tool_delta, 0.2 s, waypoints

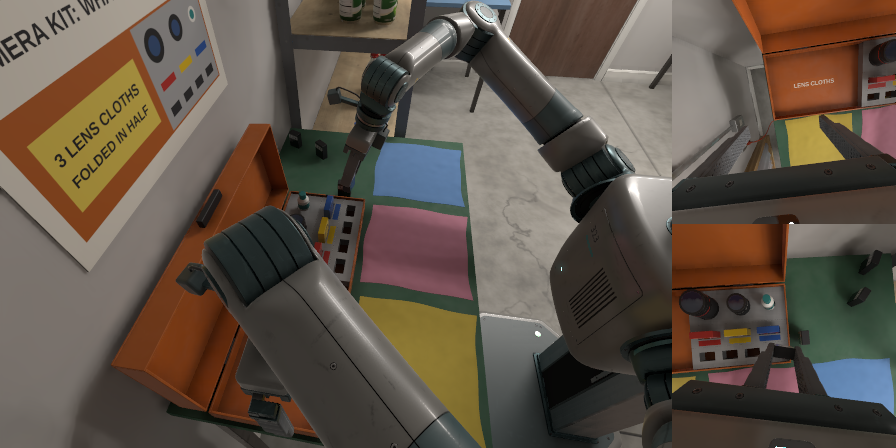R 23 571 639, -24 97 10, 39 0 92, 35. L -62 484 153, 0 100 0, 16 0 99, 128. Base. Camera 1503, -1 76 65, 100 2 0

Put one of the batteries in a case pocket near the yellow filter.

R483447498506500483497 L500500500500500500500 B500500500
